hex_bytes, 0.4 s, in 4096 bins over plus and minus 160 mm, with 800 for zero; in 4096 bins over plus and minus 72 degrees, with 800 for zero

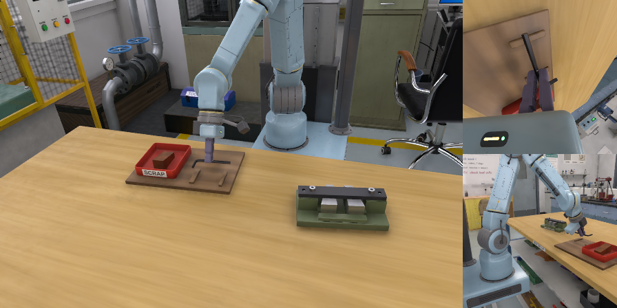R -91 482 749, -12 87 -48, -16 -49 -86, 5. Camera 549, -4 53 84, 100 7 0

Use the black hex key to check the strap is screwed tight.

AEE9726AA8197B750AFFF
